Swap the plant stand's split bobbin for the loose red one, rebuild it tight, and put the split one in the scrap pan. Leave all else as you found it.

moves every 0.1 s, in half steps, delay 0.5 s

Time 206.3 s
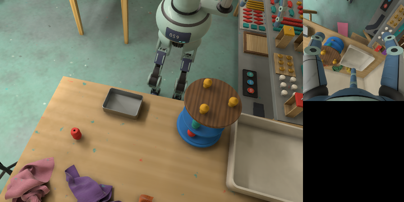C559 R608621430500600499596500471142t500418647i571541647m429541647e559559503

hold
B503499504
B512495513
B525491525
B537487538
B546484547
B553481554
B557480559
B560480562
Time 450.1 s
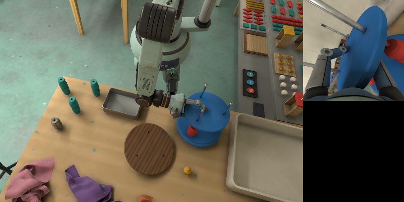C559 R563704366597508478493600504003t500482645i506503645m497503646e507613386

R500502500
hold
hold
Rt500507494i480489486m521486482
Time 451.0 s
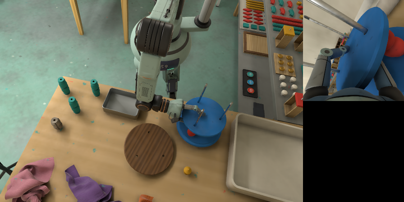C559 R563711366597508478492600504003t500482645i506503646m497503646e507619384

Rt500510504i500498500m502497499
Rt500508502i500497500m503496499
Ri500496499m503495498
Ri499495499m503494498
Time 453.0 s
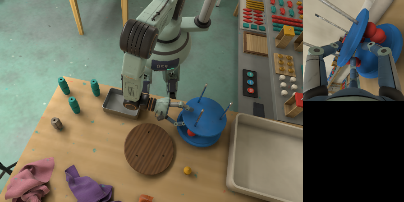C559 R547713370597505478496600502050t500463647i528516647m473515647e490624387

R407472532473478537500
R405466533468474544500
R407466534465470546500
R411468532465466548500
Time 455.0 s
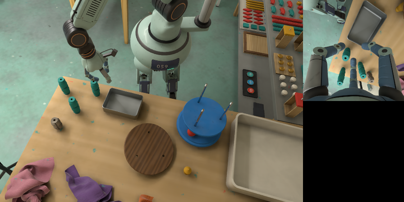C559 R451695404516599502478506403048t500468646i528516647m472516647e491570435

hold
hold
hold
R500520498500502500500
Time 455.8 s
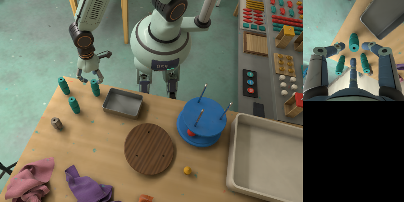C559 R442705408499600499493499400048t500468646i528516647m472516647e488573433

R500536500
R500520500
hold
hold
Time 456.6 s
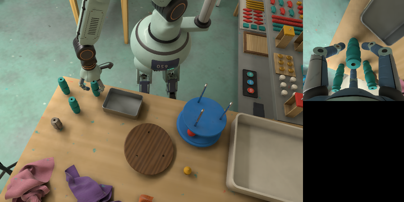C559 R442721407499600500487500401048t500468646i528516647m472516647e479582426

R500500500t500504499i494497498m506497498
Rt500507497i490494495m510494495
Rt500510495i486492492m514492492
Ri487492493m513493493
Ri487493494
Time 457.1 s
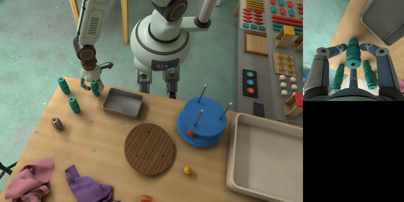C559 R442721407499600500487500401032t500476647i521512647m479512647e479582426

hold
hold
R502478500500498500500
R508454497500496500500
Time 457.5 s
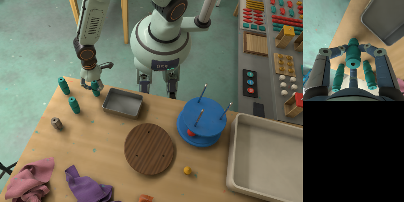C559 R442721407499600500487500401026t500479646i518510646m482510646e479582426

R530436490500488500500
R553426483502480500500
R567428479502476500500
R574434476500474500500
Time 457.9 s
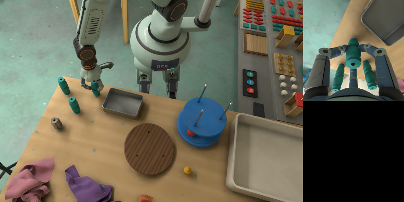C559 R442719407499600500488500401026t500479646i518510646m482510646e480580427

R578438474500472500500
R582440473500470498500
R582446473500470498500
R583448471500468498500
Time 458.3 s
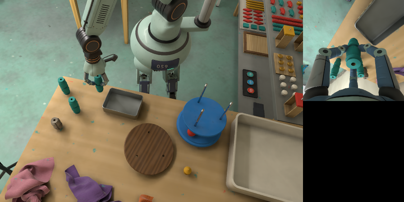C559 R452704404499600500501500400026t500479646i518510646m482510646e494570432

R585448471500466498500
R587450470500466498500
R587452470502466498500
R587452470502464498500
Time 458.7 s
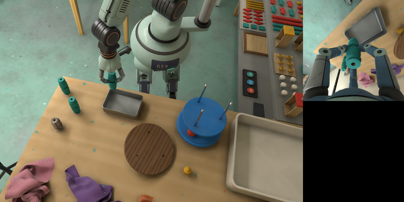C559 R468692399498600500520500402026t500479646i518510646m482510646e507564438

R589452470500462498500
R589456470500464498500
R591456468500464498500
R593456466500464498500
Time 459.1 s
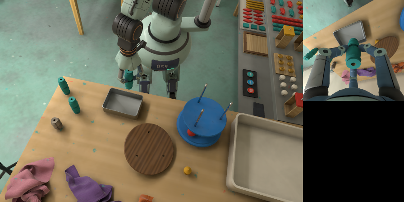C559 R489680392498600500546501411026t500479646i518510646m482510646e521559448

R591458468500464498500
R593460468500464498500
R593460468500466498500
R593462468502466498500
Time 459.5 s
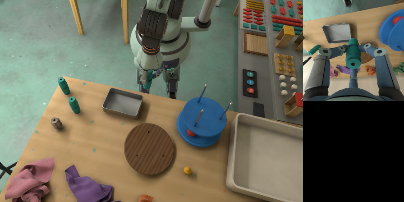C559 R509670385498600500569502428026t500479646i518510646m482510646e526557455

R593464466503466496500
R593466466501468496500
R593468466500472498500
R595470469500472498500
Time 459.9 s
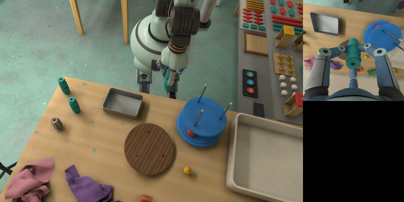C559 R529661379497600500586502448026t500479646i518510646m482510646e527557456

R597472467500472498500
R595478469500476498500
R597484467500478498500
R589492468500480498500
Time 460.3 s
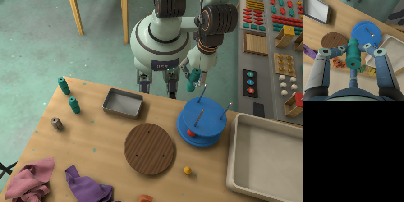C559 R549653372498600501595502470026t500479646i518510646m482510646e529558450

R574506474500484498500
R553520483500488498500i487492493m512494495
R530528490500492498500
R513530496
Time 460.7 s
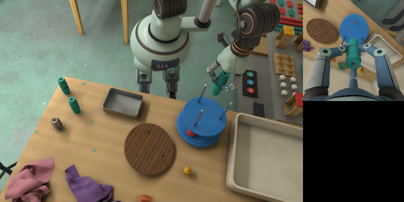C559 R571648365498600501599502489026t500479646i518510646m482510646e536562440

R502520500
hold
hold
hold
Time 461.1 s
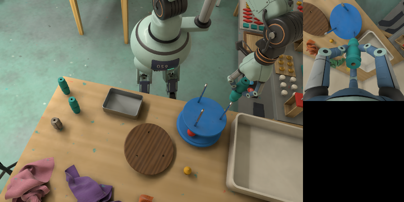C559 R583651361498600501600502499026t500479646i518510646m482510646e542566433

R498504500
R496506497
R498506498
R500506500
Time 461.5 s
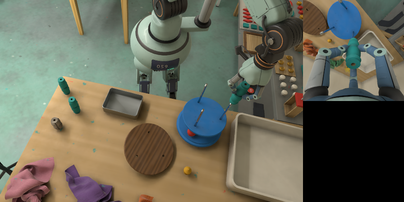C559 R583653361499600501600501499026t500479646i518510646m482510646e543566432

R500508502
R500508500
hold
hold
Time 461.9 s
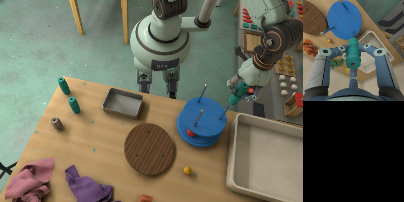C559 R583655361499600501600501499026t500479646i518510646m482510646e543566432

R500500500
hold
R500504500
R500520500
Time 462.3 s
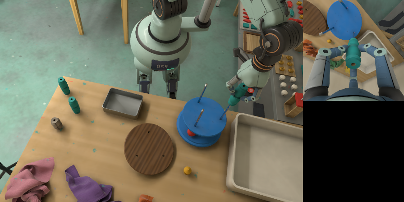C559 R583656361499600501600501499026t500479646i518510646m482510646e543566432

R500540500
R500556500
R500566500
R498568502
R498570502
R500568500
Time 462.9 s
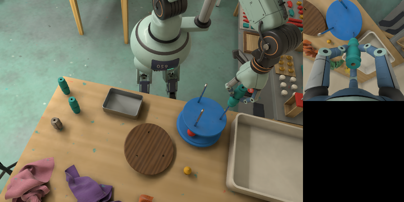C559 R583661361499600501600501499026t500479646i518510646m482510646e543567430

R500564500
R500550500
R500538500
R500526500
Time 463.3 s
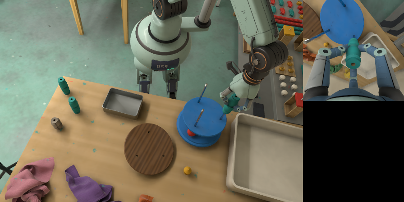C559 R583676361499600501600501499026t500479646i518510646m482510646e546570425

R500518500
R498510500
hold
R500502500
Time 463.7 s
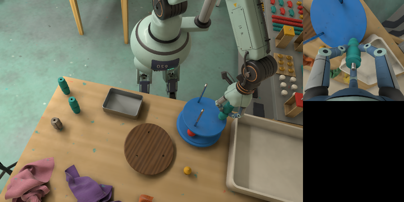C559 R583687361499600501600501499026t500479646i518510646m482510646e548574421

Rt500510496i487493494m511493495
Rt500507497i490495495m508494496
Rt500502499i497498499m503498499
Rt500499500i501500500m499501500
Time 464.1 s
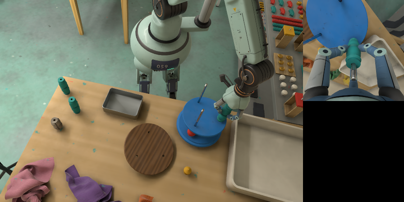C559 R583690361499600501600501499026t500479645i518510646m482511646e549575420

Rt500497500i503501500m498502500
Rt500495500i504502500m496503500
Rt500490500i508505500m492505500
Rt500493500
Rt500496501
Ri501501500
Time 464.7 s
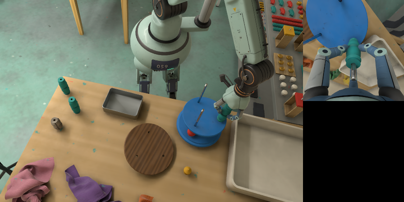C559 R583690361499600501600501499028t500478646i519511646m481511646e549575420

hold
hold
R500498500
hold
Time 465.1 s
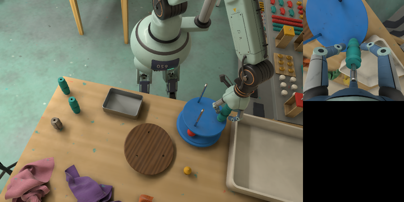C559 R583690361499600501600501499046t500468646i527515646m473515646e549575420

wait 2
R500478500
R500456500
R500442502
R500434500
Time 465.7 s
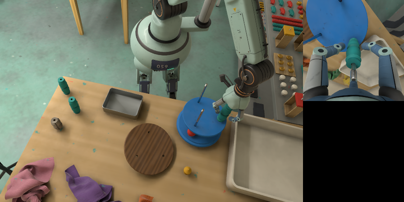C559 R583690361499600501600501499048t500468647i528516646m472516646e549575420

R500434500
R498436502
R487442504500508502500
R469450508500520502500
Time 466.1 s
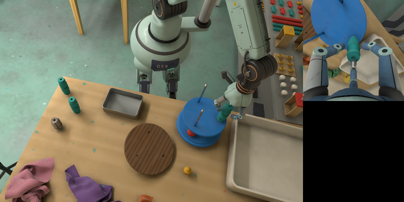C559 R583682361499600501600501499048t500468647i528516646m472516646e547572423

R437462516500534500500
R412476524500544500500
R397486526500550502500
R395494528500556502500
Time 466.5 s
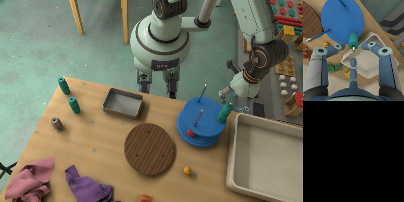C559 R582668361498600501600502497048t500468647i527516646m472516646e544568429

R395500528500560502500
R395502528500562502500
R395506528500566502500
R395508526500568502500
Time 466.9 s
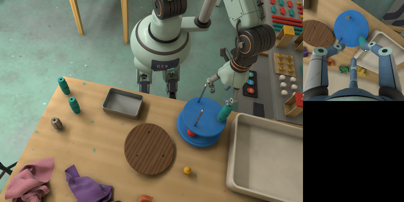C559 R567662365499600501596501471048t500468647i527516646m472516646e538564436

R395510526500572502500
R395512528497574504500
R395514528499576504500
R395514528500578502500
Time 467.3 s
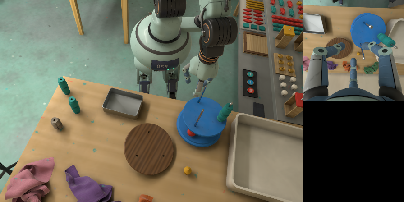C559 R541662372499600501568501427048t500468647i527516646m472516646e529559447

R393516526500578502500
R395516526499578504500
R397518526499580504500
R397520526500580502500
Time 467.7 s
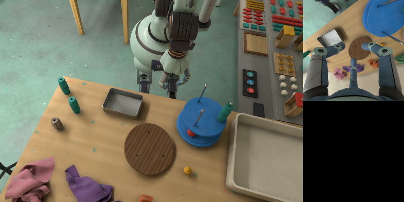C559 R518664378499600500519500402048t500468647i527516646m472516646e526558452

R395522526498580502500
R393522526500580502500
R397522526500578502500
R395524526500578502500
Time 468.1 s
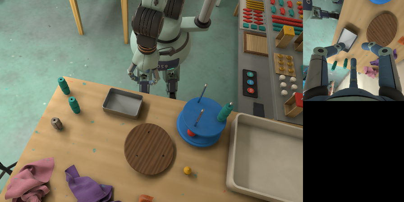C559 R498667383499600500467500405048t500468647i527516646m472516646e524558452

R397526526500576502500
R397528526500576502500
R395530526499576504500
R395530526500574502500
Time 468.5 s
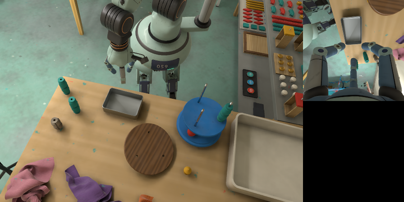C559 R473673390500600500415500448048t500468647i527516646m472516646e517560446

R398532524500570502500
R398534524500566502500
R400536525500564502500
R402540525500562502500
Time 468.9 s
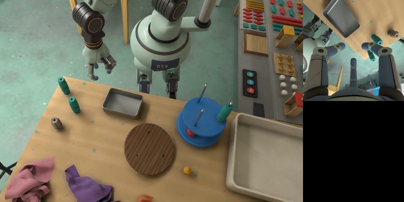C559 R450678396499600500400499503048t500468647i527516646m472516646e505564440

R406546523500556502500
R408550524500552502500
R423556520500544502500
R444558512500534502500
